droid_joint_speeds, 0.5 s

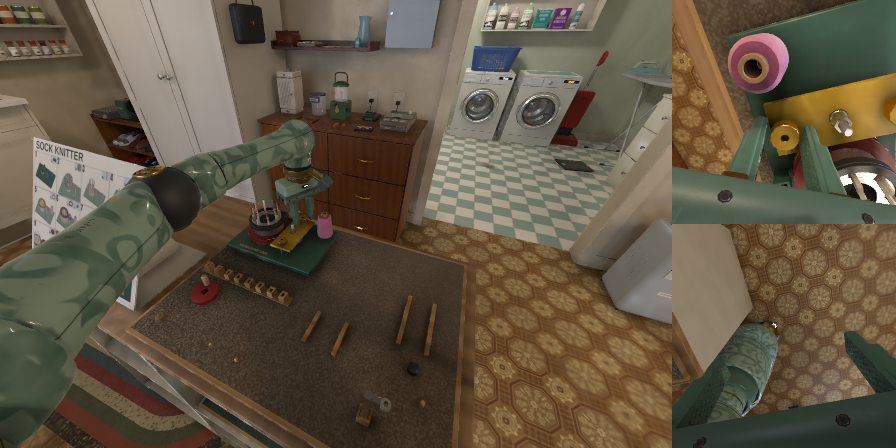R joints 145 76 -108 119 158 -132 93, 402 -363 232, -1 0 -100, 0 -100 0, 110. L joints 98 33 -82 48 119 -111 -66, 666 343 70, 0 0 -100, -89 45 0, 32. Torso joints 222. Base. Camera 198 35 469, 73 33 -60, 41 -91 0

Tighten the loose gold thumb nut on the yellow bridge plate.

[-0.01, 0.00, 0.00, 0.00, -0.01, 0.01, 0.00, 0.00, 0.11, 0.00, -0.29, 0.00, 0.14, 0.15, 2.12, 0.70, 0.001, 0.000, 0.000, 0.000]
